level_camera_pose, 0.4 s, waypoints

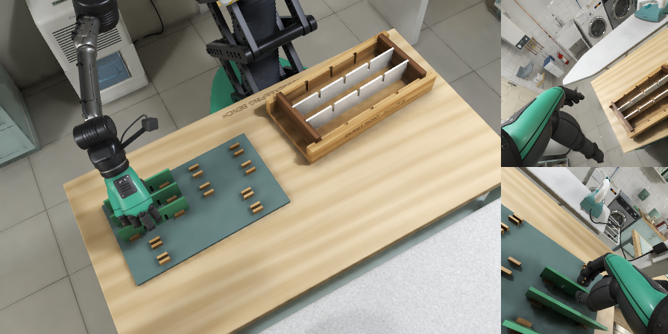R -303 970 461, 1 100 0, 48 0 -88, 14, tips 15 32 124, 24 61 125, 6 61 125, -10 40 66, -22 40 59. L 273 653 954, 0 100 0, -50 0 87, 96, tips 15 12 123, 21 -106 124, 4 -106 125, -13 -107 122, -28 -104 102. Camera 1038, -8 86 50, 100 9 0
R424742365501600500548500412014t500500500i500500500m500500500r500500500l500500500 L568663488500600500450500587096t500500500i500500500m500500500r500500500l500500500

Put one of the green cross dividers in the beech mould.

R424746365501600500548500412000t500508500i499493500m500492500
